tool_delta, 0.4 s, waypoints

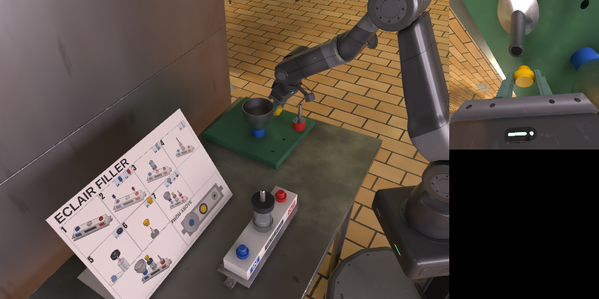R 130 760 1046, -26 94 24, -68 0 -73, 38. Camera 1668, -5 67 74, 100 7 0

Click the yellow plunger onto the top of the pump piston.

R478512419500500500492
